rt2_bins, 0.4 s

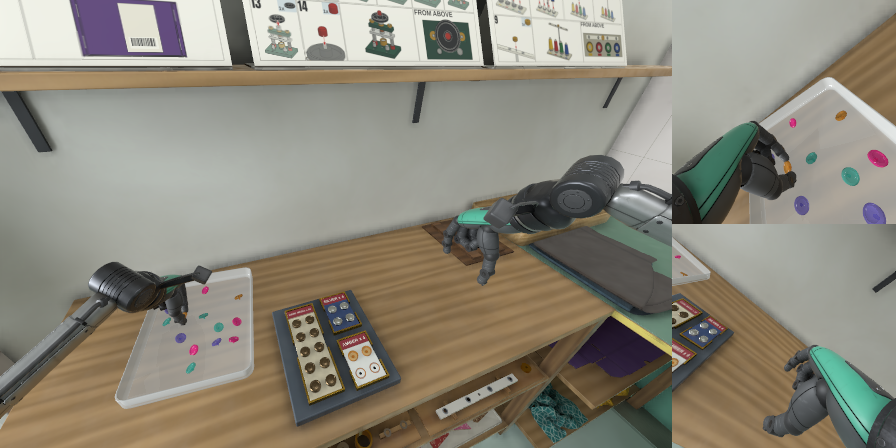R 491 -288 201, 0 -1 -100, 97 26 0, 49, tips 15 3 125, 15 91 125, 6 43 74, -10 40 66, -22 39 60. L 564 283 30, 0 -1 -100, -97 -24 0, 7, tips 15 -31 124, 15 -62 125, 6 -43 72, -10 -40 64, -21 -39 58. Base. Head -6 26. Camera 145 -9 521, 83 -9 -54, -10 -99 1

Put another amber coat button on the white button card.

0 128 128 128 128 128 128 123 128 128 128 128 128 128 128 128 128 128 128 128 128 128 128 108 84 148 128 128 108 242 128 128 128 128 128 128 128 128 128 128 128 128 128 128 128 128 128 128 128 128
